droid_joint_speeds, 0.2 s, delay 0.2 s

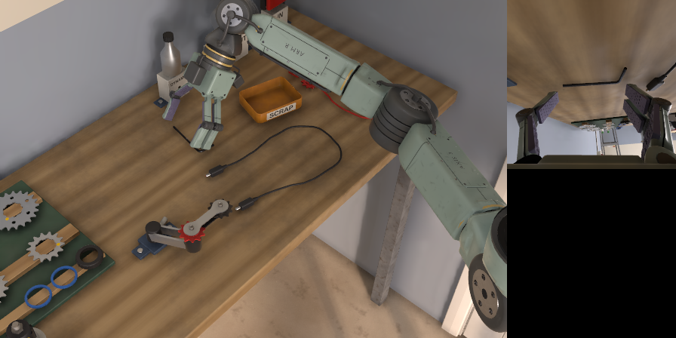R joints 54 88 -69 51 -70 92 120, 866 -209 27, 24 56 -80, -87 49 8, 104. Torso joints 546. Camera 360 633 940, 27 -63 -72, -92 -39 0

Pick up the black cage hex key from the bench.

[0.00, -0.02, -0.01, 0.00, -0.01, -0.02, -0.01, 0.13, 0.000]
